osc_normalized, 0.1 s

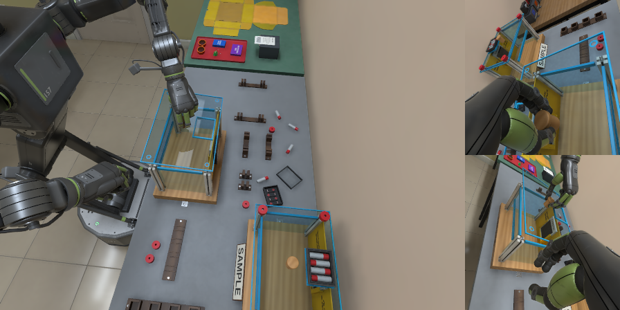R 393 -324 312, 4 8 -100, 42 90 9, 25, tips 15 27 124, 24 66 125, 6 67 125, -10 40 66, -21 39 60. L 502 -42 266, 0 1 -100, -49 87 0, 16, tips 16 -30 124, 24 -61 125, 6 -60 126, -10 -43 56, -22 -42 51. Base. Camera 701 -570 892, -3 55 -83, 100 9 3

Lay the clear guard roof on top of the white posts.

[0.000, 0.002, 0.001, 0.000, 0.000, 0.000, 0.48, 0.000, 0.000, 0.000, 0.000, 0.000, 0.000, 0.000, 0.000, 0.000, 0.000, 0.000, 0.000, 0.000, 0.000, 0.000, 0.002, -0.005, -0.009, 0.000, 0.000, 0.000, 0.98, 0.000, 0.000, 0.000, 0.000, 0.000, 0.000, 0.000, 0.000, 0.000, 0.000, 0.000, 0.000, 0.000, 0.000, 0.000, 0.000, 0.000, 0.000]
